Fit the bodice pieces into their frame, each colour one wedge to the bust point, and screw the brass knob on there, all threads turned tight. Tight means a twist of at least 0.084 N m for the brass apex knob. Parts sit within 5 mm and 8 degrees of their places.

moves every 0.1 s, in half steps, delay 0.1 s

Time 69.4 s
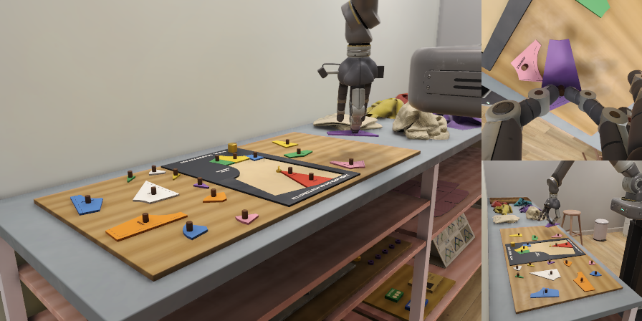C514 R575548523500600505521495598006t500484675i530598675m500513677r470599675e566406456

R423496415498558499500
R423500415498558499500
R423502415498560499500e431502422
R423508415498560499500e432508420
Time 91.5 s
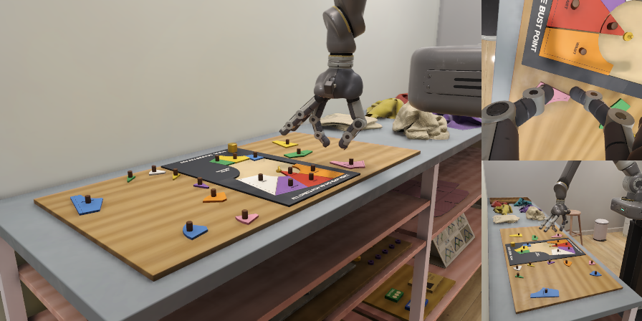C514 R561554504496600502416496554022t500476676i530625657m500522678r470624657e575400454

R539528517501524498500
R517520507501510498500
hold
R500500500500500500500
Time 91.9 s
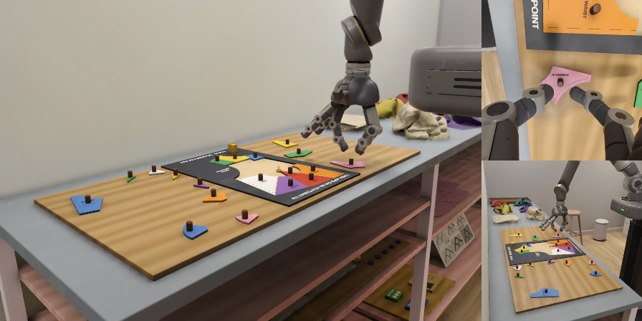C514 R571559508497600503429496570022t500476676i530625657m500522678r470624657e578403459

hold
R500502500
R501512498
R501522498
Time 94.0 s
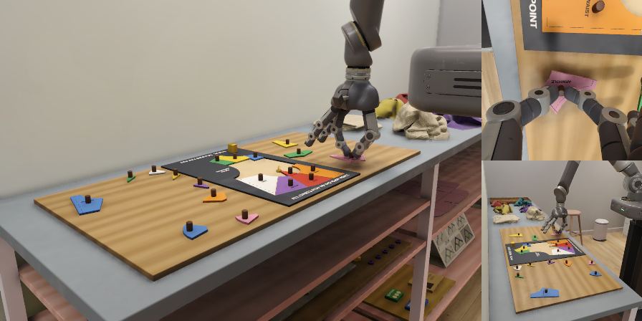C514 R571559508497600503428496569006t500484676i530609669m500513678r470609669e577403458

R439460487500460500500i500492505r500492505
R413468483500442500500i500492504r500492505
R397478483500432500500
R391486481498426499500
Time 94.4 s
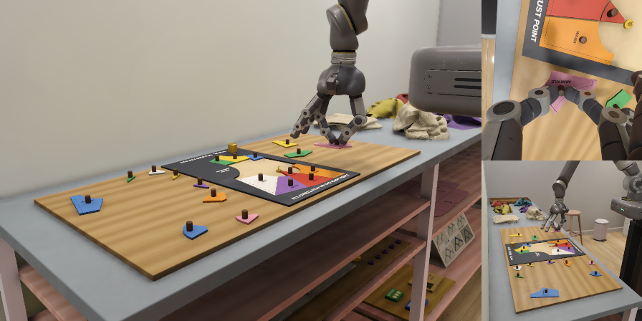C514 R558552506496600502411495546006t500484676i530601674m500513678r470601674e575399453

R392494479498426499500i500496502
R390498478500426500500
R390504478502426501500
R391512481499428502500
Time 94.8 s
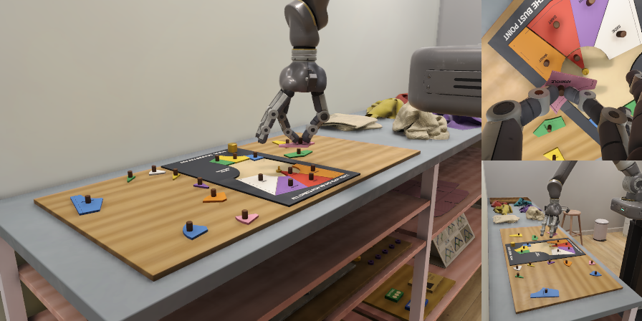C514 R534550501496600499401496490006t500484676i530596676m500513678r470598675e568401452

R395518480499430502500e457536512
R405522483499436502500
R429528486499454502500
R460534493501474502500
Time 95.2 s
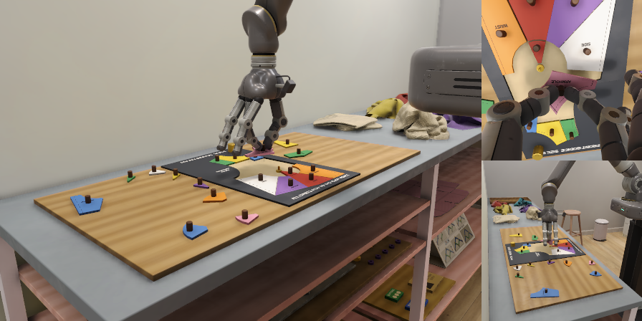C514 R510553497497600497420496440006t500484676i530594677m500513678r470598675e559409455

R484534497501488502500
R496532499
R500528500
R502522501
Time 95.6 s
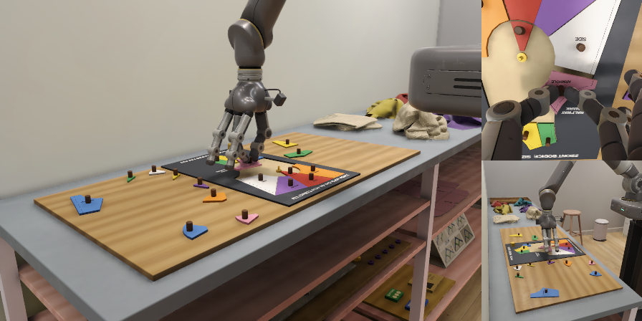C514 R505561495497600497429495430006t500484676i530594677m500513678r470598675e555415458

R502510501
hold
hold
R500500500
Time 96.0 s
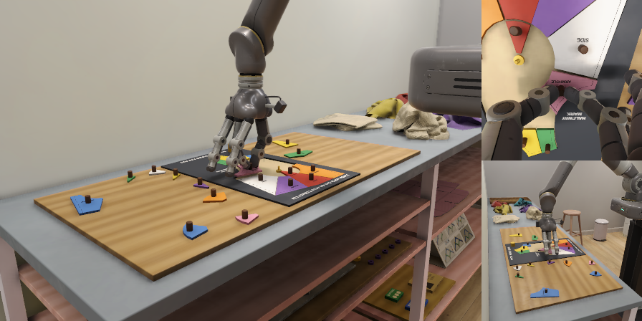C514 R505564495497600497429495430006t500484676i530594677m500513678r470598675e554417459

hold
R500502500501502498500
R500504500501504498500
R498506499
R498508499
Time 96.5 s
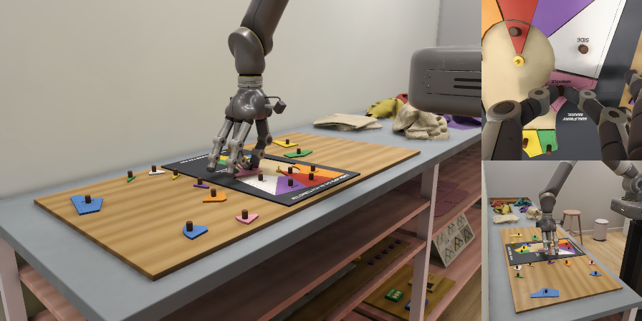C514 R505564496497600497427496431006t500484676i530594677m500513678r470598675e553417458

R498508499
R497504497500502500500t500507497m500489495
Rt500502499m500496499
R500500500t500499500m500501500
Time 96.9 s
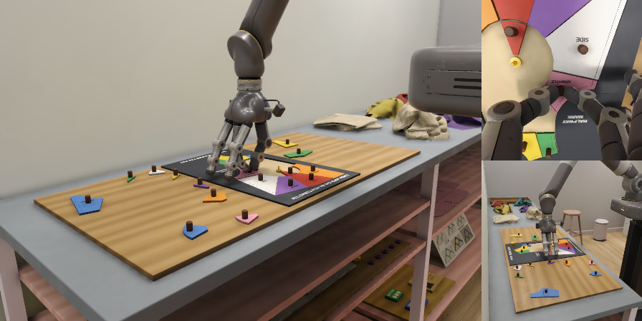C514 R504566495497600497427496432006t500484676i530594677m500513678r470598675e552418459

R500500500t500498500m500502500
Rt500497500m500503500
R500496500t500496500m500504500
R500494500t500494500i500515492m500506500r500513492
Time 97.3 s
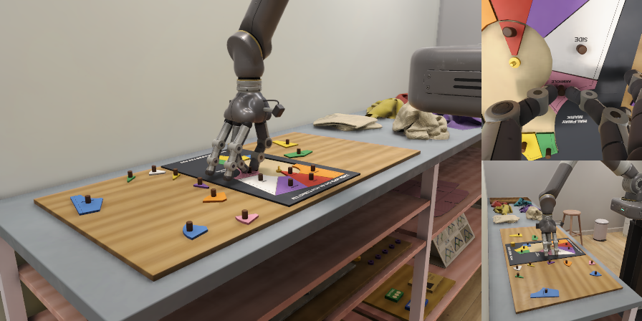C514 R504566495497600497427496432010t500482676i530594677m500515678r470598675e552418458

Rt500496500i500520488r500519488
Ri500521487r500520487
Rt500499500i500516489r500514490
Ri500512491r500509492
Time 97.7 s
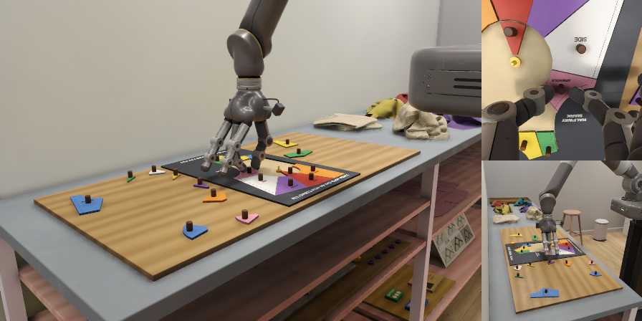C514 R504565495497600497427496432021t500477676i530611667m500521678r470614665e553418458

R500496500i500508494r500506495
R500480500r500504496
R498464499i500502498
R488458492500508500500i500501499r500504496
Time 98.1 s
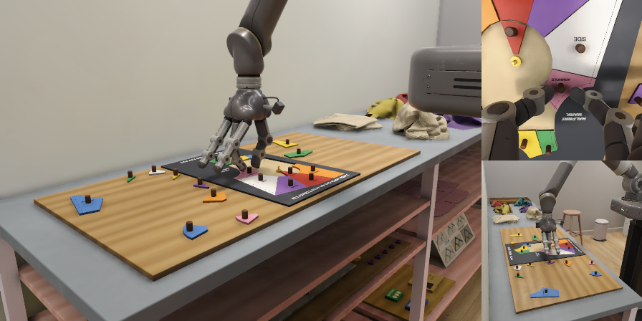C514 R504563495497600497427496432021t500477676i530624658m500521678r470621660e553417458

R471460483498518499500i500502498r500505496
R444468469499532498500i500503497
R419472458499546498500r500504496
R404478451496554499500r500501499
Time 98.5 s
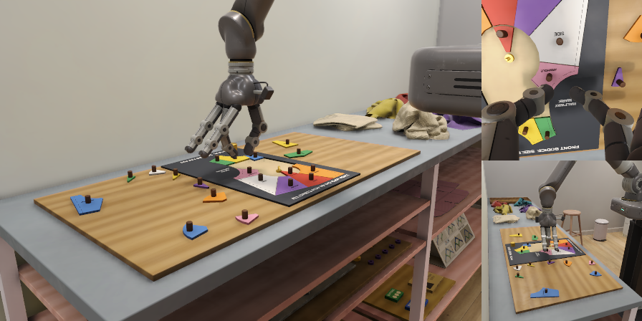C514 R497555491497600497418496443021t500477676i530622659m500521678r470624658e551413452

R399482448496558499500i500504496
R399486448498558499500
R397490445498558499500
R399496446498558501500
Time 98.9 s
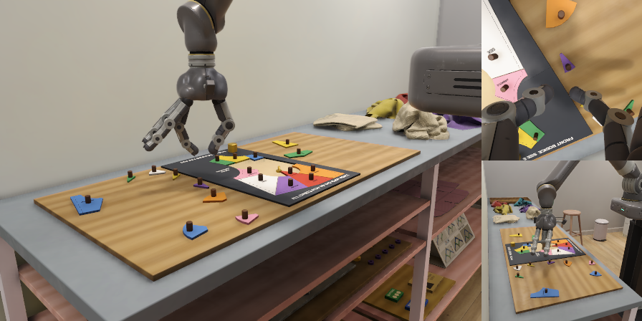C514 R475551480497600496401496484021t500477676i530622659m500521678r470625656e538416441

R399500446498560501500
R399504446498560501500
R399508446498558501500
R401512446497558503500
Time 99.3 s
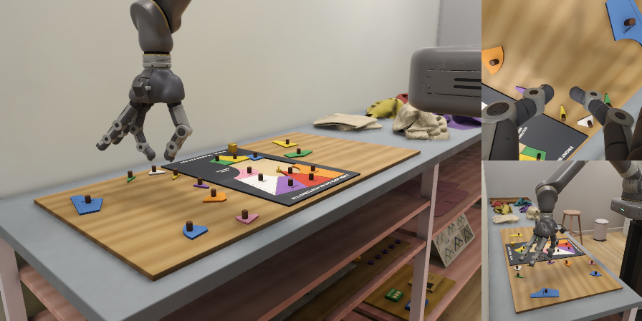C514 R449551466495600496407497536021t500477676i530622659m500521678r470625657e523428428

R400514448499558504500e450564448
R404518449499556504500
R412524452499550504500
R437530467499536504500
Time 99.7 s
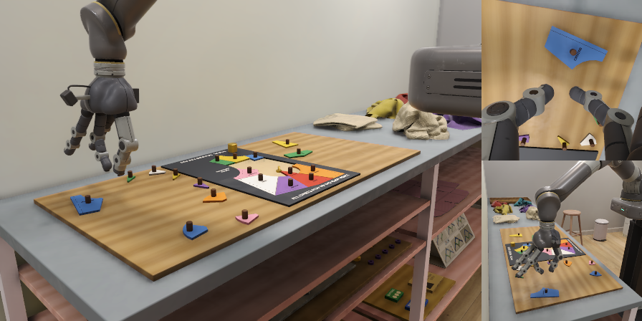C514 R430553456493600497428497569021t500477676i530622659m500521678r470625657e514440420

R464530481499522504500
R485518496501510502500
hold
R500500500499500502500
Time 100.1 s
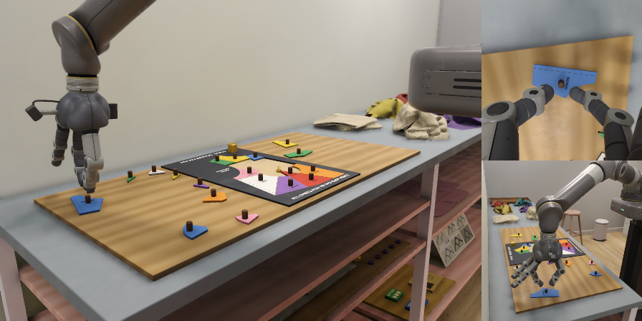C514 R420559451491600498442496582021t500477676i530622659m500521678r470625657e510451416

hold
R501502502
R500510500
R500522500
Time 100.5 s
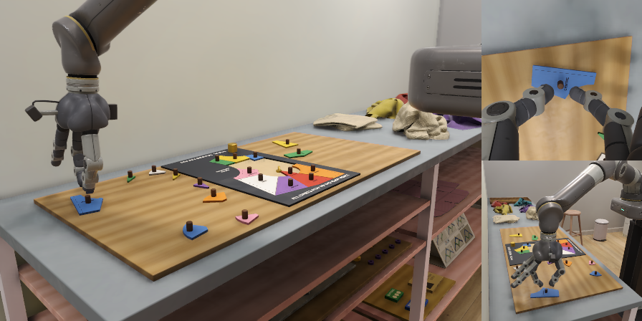C514 R420559451490600498443496582021t500477676i530622659m500521678r470625657e510451417

R500526500
R500524500t500504500i500503497m500495500
R500518500t500505500m500494500
R499512502t500505500
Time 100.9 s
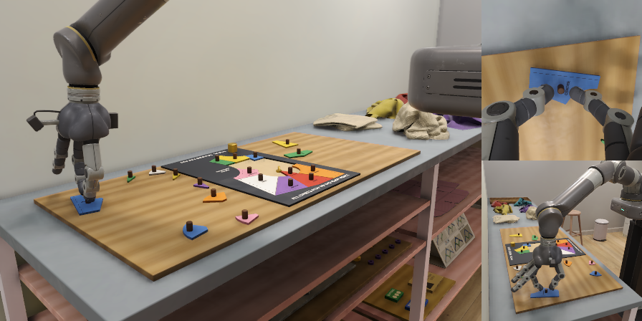C514 R420565451491600498442496582020t500477676i530622659m500521678r470625657e510455417

Rt500505500i500503497m500494500
Rt500505500m500494500
Rt500505500m500494500
Rt500502499m500496498r500499501
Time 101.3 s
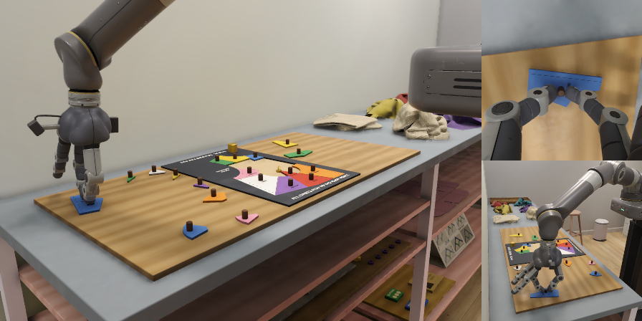C514 R420566451490600498442496582008t500483676i530621661m500514679r470625657e509456417

Rt500505497i500501499m500491495r500496503
Rt500508496i500497502m500486493r500493506
Rt500509496i500493505m500485493r500493506
R500494500i500493505r500492506
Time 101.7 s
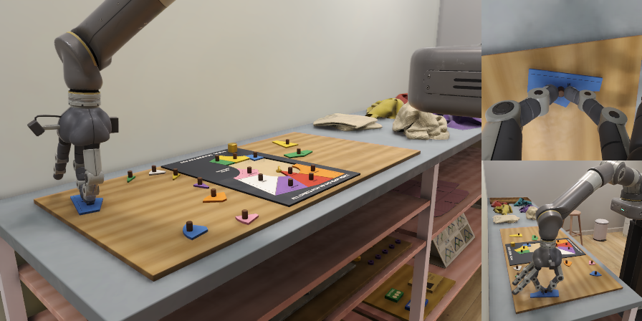C514 R420566451490600498443496582006t500483675i530617664m500513678r470620661e509456417

R500486500i500496503r500492506
R500472500i500499501m500486494r500492506
R501462502500502500500r500492505
R512458508500508500500i500501499r500492505
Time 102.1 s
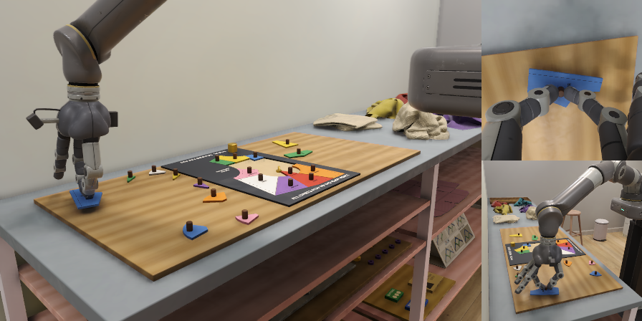C514 R420562451490599498443496582006t500483675i530608671m500513678r470612667e510454417

R527460516500520500500r500492505
R547462530500538500500r500492505
R568468545500556500500i500497502r500493504
R580472554500566500500i500495503r500496502
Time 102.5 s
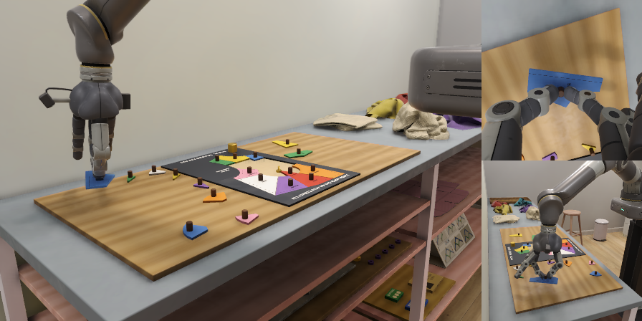C514 R428553456490599500462496593006t500483675i530608670m500513678r470602673e513442416

R585476558499568498500
R585480558499570498500i500498501r500498500
R585484558501570498500i500498501r500498501
R586486556501570498500e511472482
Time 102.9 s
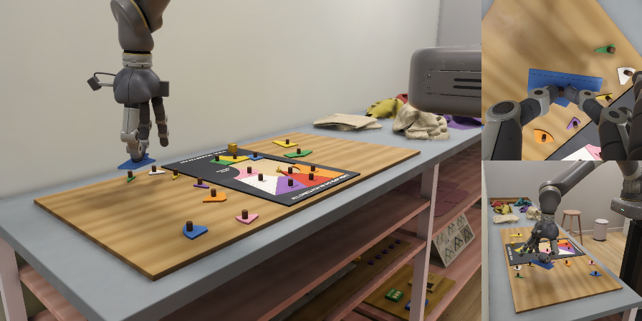C514 R447548469491599505516496599006t500483675i530603673m500513678r470598675e518428414

R586490556501570498500i500498501r500497501
R583494557501570498500
R583498557501570498500
R585500558501570498500i500498501
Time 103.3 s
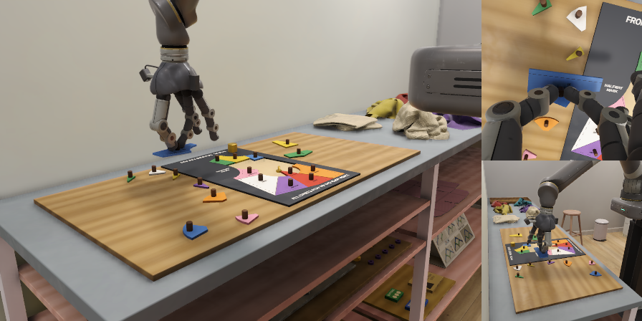C514 R466547482495600509565496576006t500483675i530602674m500513678r470595676e521423412

R585502558501570498500
R585504558501570498500
R583508557500570500500
R583512557500570500500
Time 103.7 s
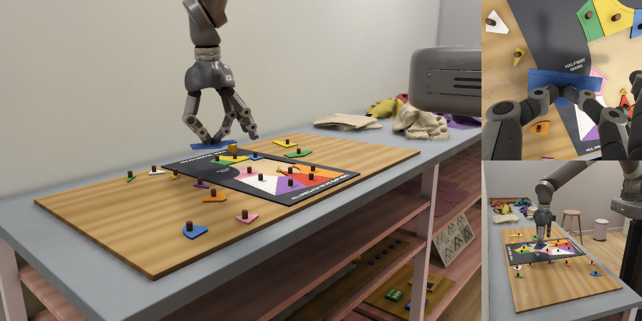C514 R485547495501600510595496530006t500483675i530600674m500513678r470594676e521423414

R583514559501570498500
R585516560501570498500
R583518557501568498500
R581520557501566498500
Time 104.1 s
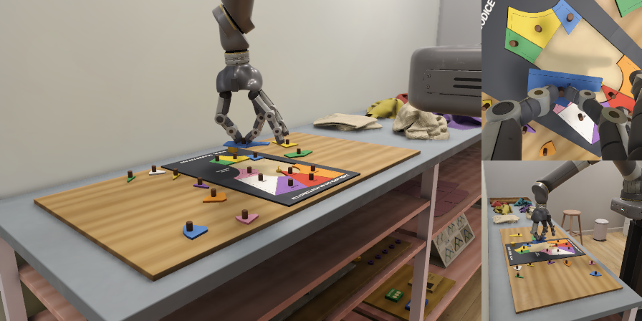C514 R504551508506600507597496476006t500483675i530600674m500513678r470594676e519429420

R573524550500560500500
R552528536500542500500
R531530522502526499500
R514532510502512499500
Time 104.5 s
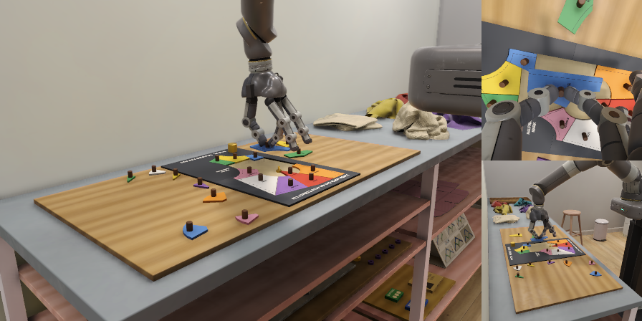C514 R518556517509600504580495440006t500483675i530600674m500513678r470594676e519436429

R501532502
R500528500
R501522498
R500512500
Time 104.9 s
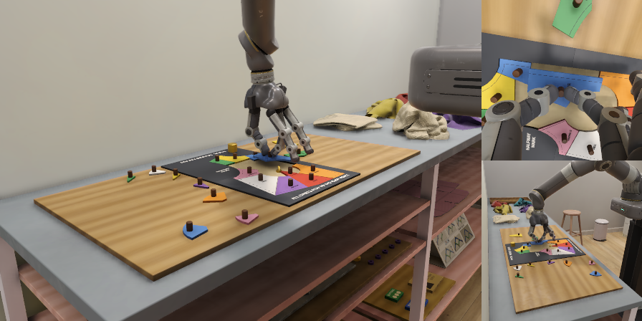C514 R519563518509599504578495438006t500483675i530600674m500513678r470594676e518441431

hold
hold
hold
R504500501
R505502504499498502500
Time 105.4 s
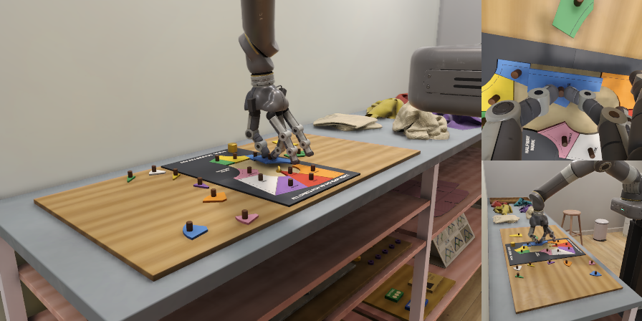C514 R519564518509599505578496438006t500483675i530600674m500513678r470594676e517442431

R503502503
R500502500
R498506499
R500508500
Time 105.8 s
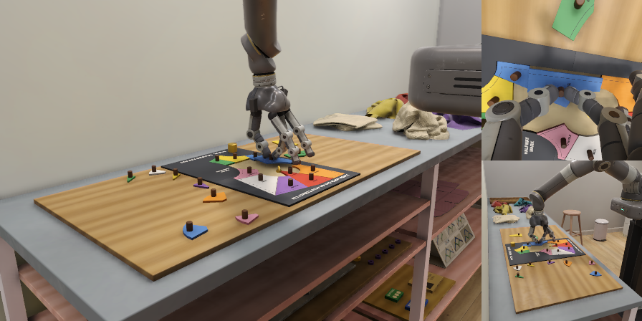C514 R520564519508600504579496438006t500483675i530600674m500513678r470594676e518442432

R503506503
R505504506t500507497i500499500m500490496
Rt500502499m500496499
Rt500499500i500501500m500501500
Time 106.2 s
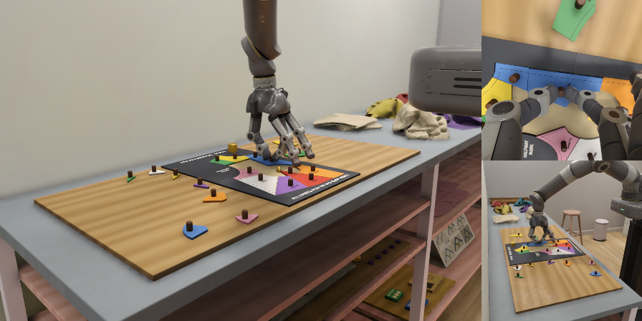C514 R520566519508600504579496438006t500483675i530600675m500513678r470594676e518443433

Rt500498500i500501500m500502500
Rt500497500m500503500
R500496500t500496500m500504500
R500494500t500494500i500511493m500506500r500514493
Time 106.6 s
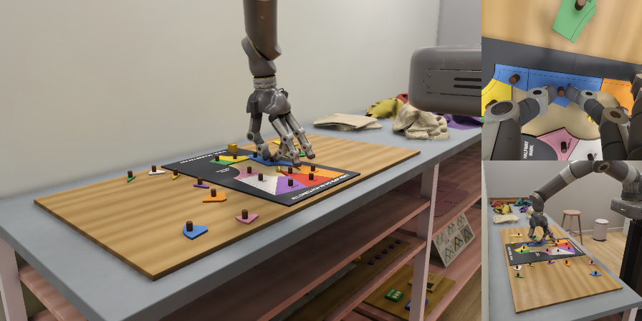C514 R520566519508600504579496438010t500481676i530601674m500515678r470594676e518443433

Rt500496500i500513491r500517491
Ri500514491r500517490
Ri500514490m500502500r500516489
Ri500512491r500514490
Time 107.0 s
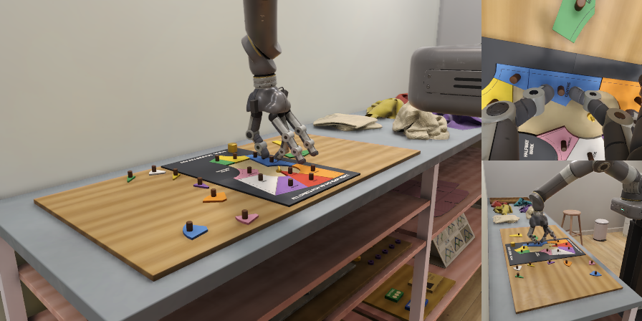C514 R520565519508600505579496438020t500477676i530612667m500520678r470609669e518443433

R500496500i500508493r500511492
R500482500r500506495
R499466498
R492458491500498500500i500504496
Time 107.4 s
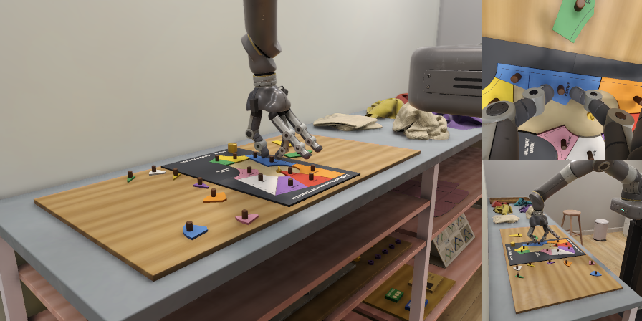C514 R520562519508600505579496438022t500477676i530621660m500521678r470623658e519440432

R479460479498494499500r500502498e498478472
R459466461498490501500e493480460
R442476442498486501500e493478452
R432482432496482501500i500503497e492480448
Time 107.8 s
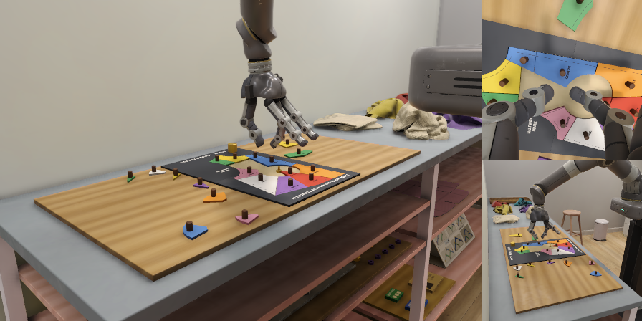C514 R513554513507600504582496443022t500477676i530621660m500521678r470623659e518435424

R429488429496480501500r500503497
R427494429496480501500
R426500426495482503500
R426504426495482503500i500503497
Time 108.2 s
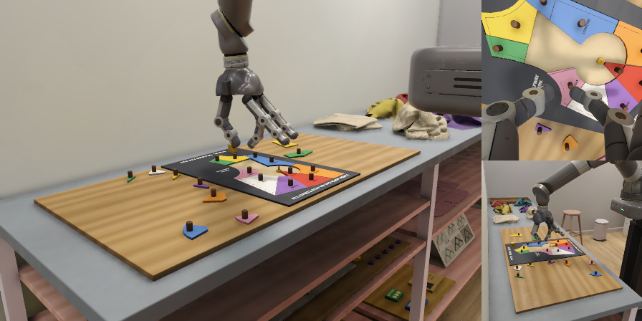C514 R499552499506600502589496455022t500477676i530620661m500521678r470623659e516432415

R427508429496480501500
R430514432496482501500
R439520439498484501500i500503497
R455526454498488501500
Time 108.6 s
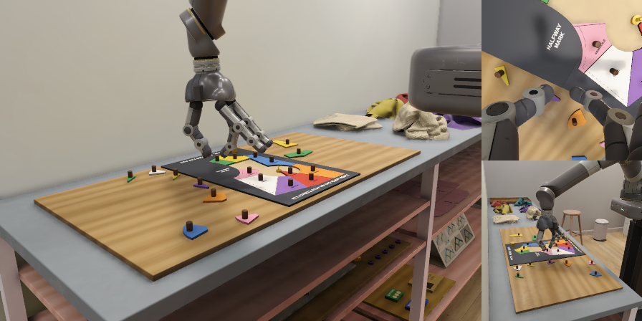C514 R483554483505600500595495468022t500477676i530619662m500521678r470622659e514433406

R472528473498492501500i500503497
R488518490i500503497
R499506498i500503497
hold
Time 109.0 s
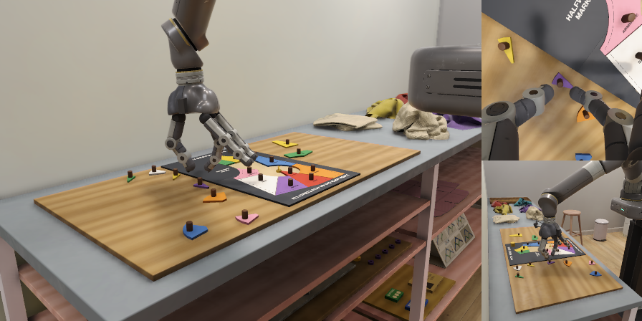C514 R476559476505600499597495474022t500477676i530617663m500521678r470622659e513437403

Ri500505496
R500502500
R500512500
R500522500i500505496
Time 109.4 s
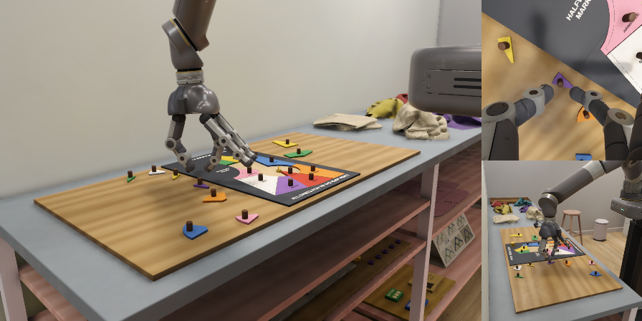C514 R476559476504600499597495474022t500477676i530618663m500521678r470622659e513437403

R500526500i500504496
R500524500t500504500m500495500r500502498
R502518501i500503497
R499510502t500504500m500495500
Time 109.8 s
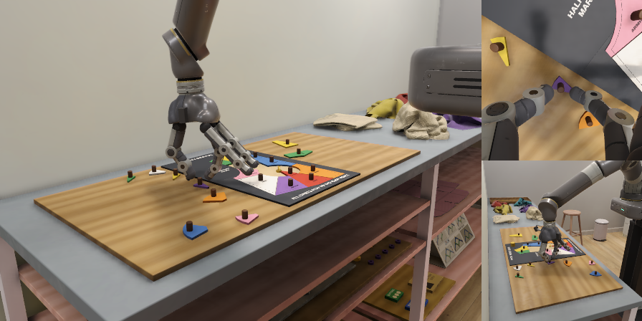C514 R476565475505600499597495474021t500477676i530621660m500521678r470622659e512440404

R500504500t500504500m500494500
Rt500504500m500495500
Rt500504501m500494500
Rt500499500m500499499
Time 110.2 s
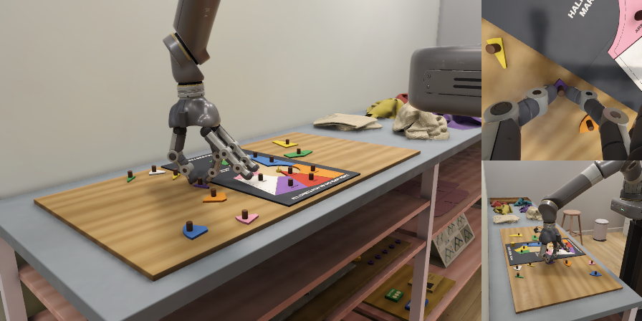C514 R476566476505600499597495474010t500482676i530621661m500514678r470621660e511441405

Rt500503499i500503497m500494497r500502498
Rt500506497i500499500m500488495r500499501
Rt500509496i500495504m500485494r500494504
R500494500t500509496i500493505r500492506
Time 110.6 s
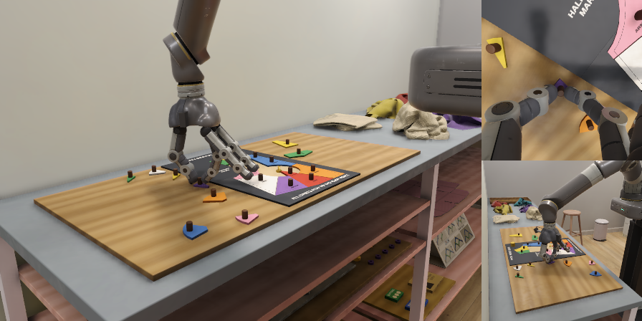C514 R476566476504600499597495474007t500482676i530619662m500513678r470620661e511441405

R500486500t500509496i500495504r500492506
R500474500i500497502r500492505
R502464501500498500500t500509497i500499500r500492505
R508462502500490500500i500499501r500492505
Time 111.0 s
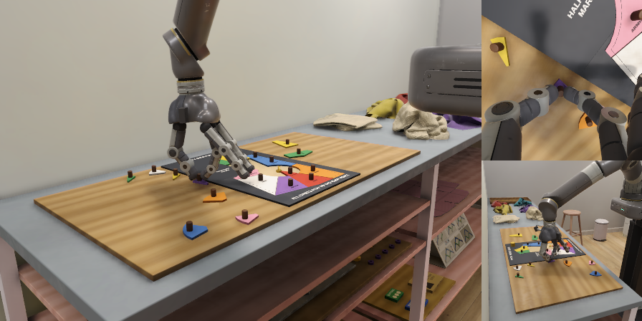C514 R476563475504600499597496474006t500483675i530609669m500512678r470612667e512439404

R515464504500478500500i500496502r500492505
R528470510500458500500i500494503r500492504
R540476514500442500500i500496502
R550480514498432499500i500495503r500496502
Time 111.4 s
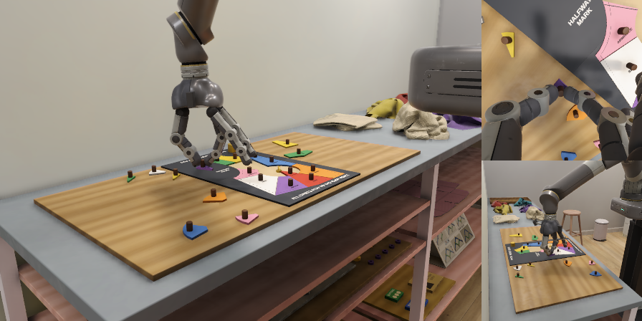C514 R480555477504600500600496499006t500483675i530604672m500512678r470600674e517428406

R552484515499426498500i500494503r500495502
R552488515501424498500
R552490515500424500500i500497501
R552492515500424500500i500497501
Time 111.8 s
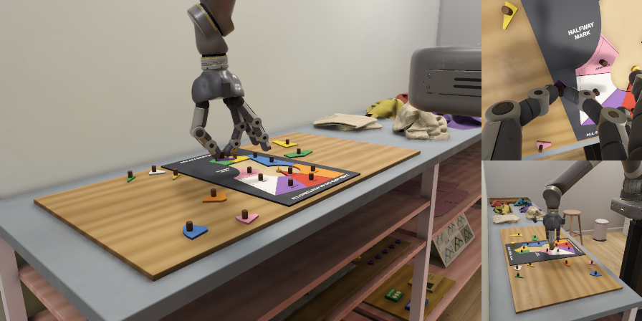C514 R490552480504600502588495547006t500483675i530599675m500512678r470595676e523419411

R551496517500424500500
R552498515500426500500
R552500515500426500500
R551504517498424499500
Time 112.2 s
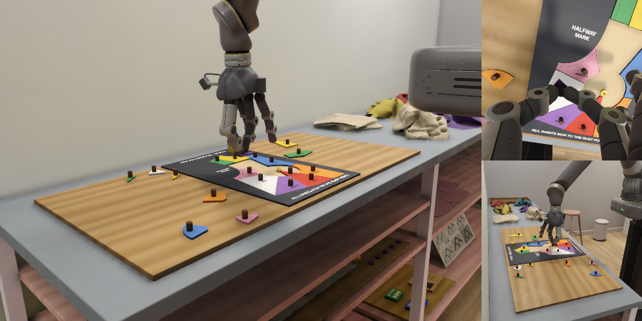C514 R502551483502600504547495588006t500483675i530596676m500512678r470594676e533410420

R551508517498424499500
R552510515500426500500
R552512515500426500500
R550514514500428500500
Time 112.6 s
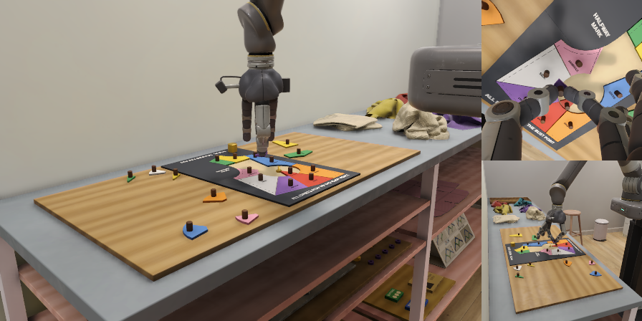C514 R515553487499600504483495598006t500483675i530596676m500512678r470594676e546404434

R544516515500436500500
R533520509500454500500
R519524506500472500500
R510528501501486498500
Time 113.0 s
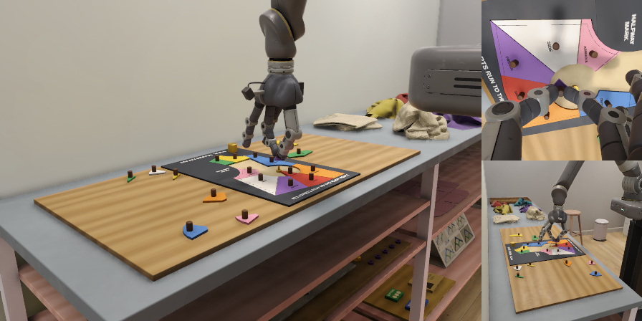C514 R523556490497600504445495584006t500483675i530596676m500512678r470594676e552404442

R504530501
R500528500
R500522500
hold
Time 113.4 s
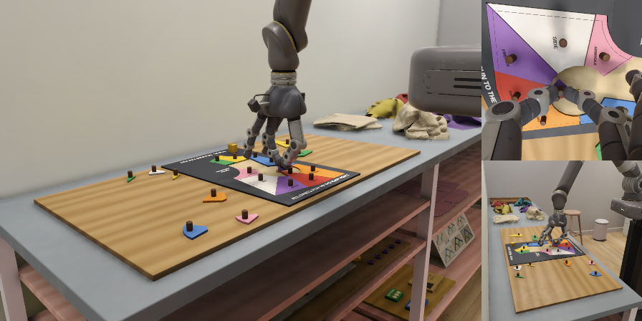C514 R524563490498600504440496580006t500483675i530596676m500512678r470594676e551408445

R500502500
hold
hold
R500502500
R498504499
